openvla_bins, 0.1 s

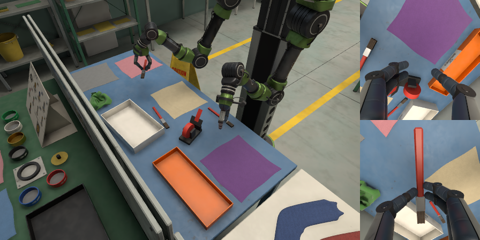R -220 -319 1378, 3 70 71, 100 -6 2, 11, tips 0 -13 145, 12 14 146, -12 16 146. L 194 9 1041, -3 80 60, -35 55 -76, 45, tips 0 32 145, 12 -31 147, -12 -31 147. Base. Camera 944, -3 -69 -72

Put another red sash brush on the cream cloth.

128 128 128 128 128 128 0 128 128 128 128 128 128 128 128 128 128 128 128 128 128 128 92 128 128 128 128 128 128 128 128 128 126 122 125
